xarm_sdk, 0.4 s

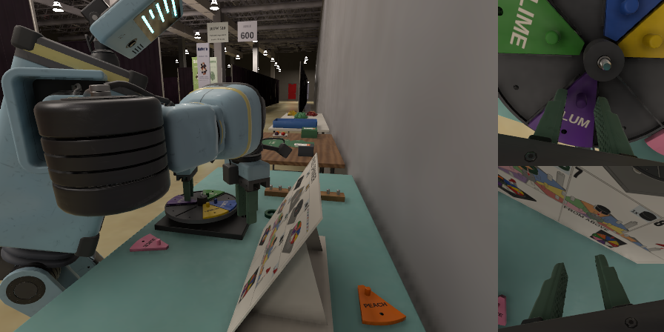R 341 -365 183, 1 0 -100, 8 -100 0, 32. L 297 50 80, 0 0 -100, -44 -90 0, 32. Base. Camera 135 -846 433, 39 88 -27, 92 -40 0
right.set_servo_cartesian([340.8, -365.2, 182.8, 179.9, -0.7, 4.9])
right.set_gripper_position(251)
left.set_servo_cartesian([296.6, 50.4, 80.1, 179.9, 0.1, -25.9])
left.set_gripper_position(245)
base.move(0.0, 0.0, 0.0)

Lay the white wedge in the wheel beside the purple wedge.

right.set_servo_cartesian([300.8, -472.0, 201.5, 179.9, -0.4, 5.7])
left.set_servo_cartesian([308.1, 91.3, 141.4, 179.8, 0.0, -22.5])
left.set_gripper_position(244)
base.move(0.1, 0.1, 0.0)
